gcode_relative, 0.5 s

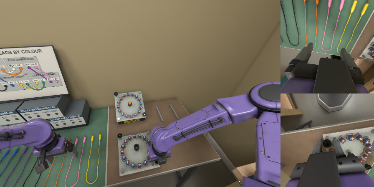R 335 -144 55, 0 0 -100, -2 100 0, 39. L 410 280 122, 0 0 -100, 0 -100 0, 94. Base. Camera 135 -17 654, 77 -16 -62, -20 -98 0

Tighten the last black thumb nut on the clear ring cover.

T1 G91 G1 X-0.7 Y-0.7 Z-0.5 A-0.1 B-0.2 C-57.0 S0.0
